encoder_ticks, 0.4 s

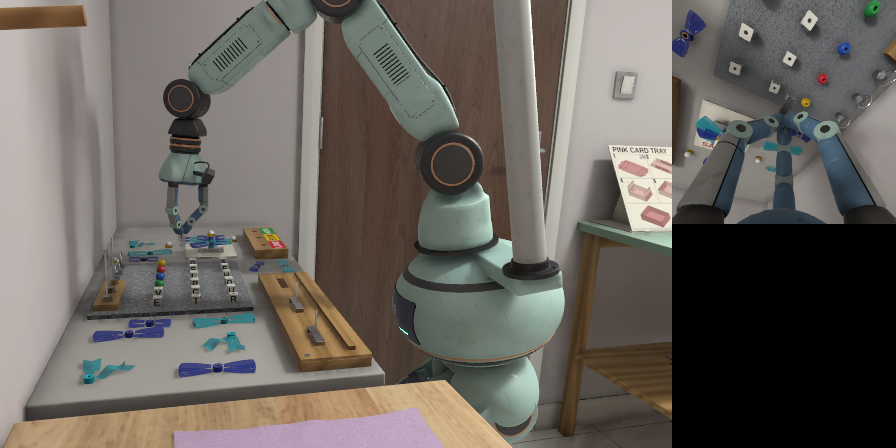R joints 11 21 101 4 45 -19, 476 -87 86, 5 0 -100, 99 11 5, 0, tips 0 -7 146, 6 4 147, -8 5 146. Torso joints 177. Base. Camera 333 1022 314, -15 -97 -19, -99 14 4
2168,2283,3198,2091,2555,1829,0,0,-7,146,6,4,147,-8,5,146,177,0,0,2048

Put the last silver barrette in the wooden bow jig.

2076,2134,3455,2087,2411,1926,0,0,-4,145,2,2,145,-4,3,144,177,0,0,2048
